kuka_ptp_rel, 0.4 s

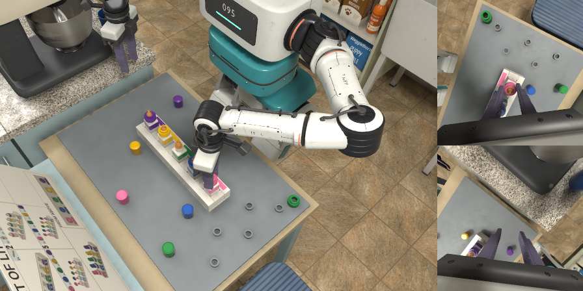R joints 117 55 -107 125 -75 86 127, 360 -218 177, 0 0 -100, -87 -50 0, 48. L joints 108 53 -111 115 97 -79 2, 412 235 112, 0 0 -100, 84 54 0, 34. Torso joints 326. Base. Camera 745 640 1019, -38 -43 -82, -76 66 1

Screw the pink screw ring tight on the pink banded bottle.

R: PTP_REL {A1 0.07, A2 0.05, A3 0.05, A4 -0.06, A5 0.10, A6 0.08, A7 -0.10}
L: PTP_REL {A1 -0.22, A2 -0.24, A3 0.15, A4 -0.51, A5 0.19, A6 -0.11, A7 -46.08}
L: GRIP(0.0)
SET_torso({t1 -0.8})
